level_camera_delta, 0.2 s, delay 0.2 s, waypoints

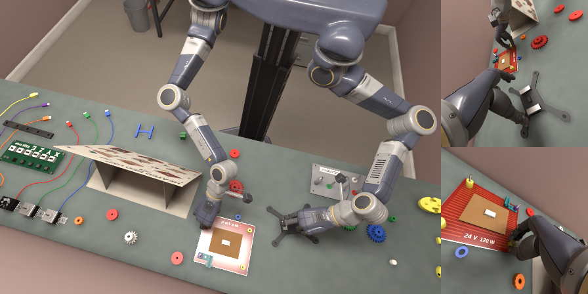R -7 896 173, 0 100 1, -48 1 -88, 10, tips 14 32 125, 23 56 126, 6 58 125, -10 43 56, -22 42 51. L 303 828 158, 0 100 0, 100 0 7, 96, tips 15 11 124, 24 -103 125, 6 -105 125, -10 -40 66, -22 -39 59. Base. Camera 921, 3 88 47, 100 -3 0

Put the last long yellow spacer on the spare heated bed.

R500475500499499500517t500493500i500512500m500510500r500499503l500499503 L499538503500500500500t500500500i500499500m500500500r500500500l501499499 B500500500
